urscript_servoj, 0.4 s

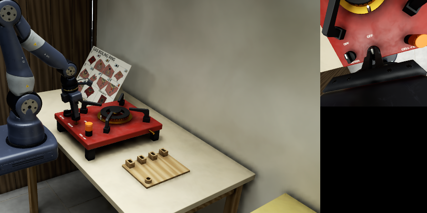R joints 1 -3 134 0 39 0, 283 -4 142, 18 0 -98, -2 -100 0, 11. Torso joints 529. Base. Camera -394 -1350 870, 60 69 -41, 78 -62 9
servoj([0.0195, -0.0527, 2.3436, -0.0012, 0.6745, -0.0019])
rq_move(230)
set_torso([0.529])
set_base([0.000, 0.000, 0.0000])

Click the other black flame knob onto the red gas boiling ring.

servoj([0.0216, -0.0478, 2.3387, -0.0007, 0.6734, -0.0048])
rq_move(255)
set_base([0.000, 0.000, 0.0004])
